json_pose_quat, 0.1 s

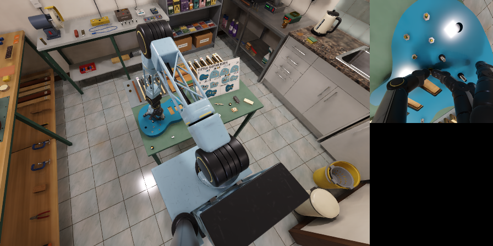R 670 70 69, 6 5 -100, 78 62 8, 3, tips 0 -16 175, 30 109 169, 0 11 177, -30 105 171. Camera -2 172 1117, 43 -23 -87, -48 -88 0
{"arm": {"position": [0.670, 0.070, 0.069], "rotation": [0.015, 0.434, 0.900, 0.035], "gripper": 0.003, "thumb": [0.000, -0.016, 0.175], "index": [0.030, 0.109, 0.169], "middle": [0.000, 0.011, 0.177], "ring": [-0.030, 0.105, 0.171]}}

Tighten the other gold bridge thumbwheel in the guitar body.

{"arm": {"position": [0.670, 0.070, 0.067], "rotation": [0.024, 0.658, 0.752, 0.027], "gripper": 0.000, "thumb": [0.000, -0.014, 0.174], "index": [0.030, 0.106, 0.170], "middle": [0.000, 0.008, 0.176], "ring": [-0.030, 0.106, 0.171]}}
